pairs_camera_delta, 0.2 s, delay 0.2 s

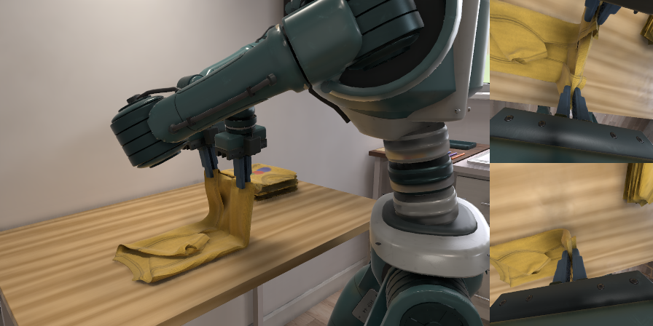R -82 22 959, 19 95 25, 73 -31 60, 6. L -3 42 864, 4 93 37, 74 -28 61, 6. Base. Camera 1186, -2 -97 -23

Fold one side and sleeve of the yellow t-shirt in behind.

R: position x=-1 y=+0 z=+0 rotation rx=+0.1 ry=+0.0 rz=-0.1 grip=-1 | L: position x=-1 y=+0 z=+0 rotation rx=+0.1 ry=+0.0 rz=-0.1 grip=-1 | base forward=+29 left=+57 turn_left=+0.0
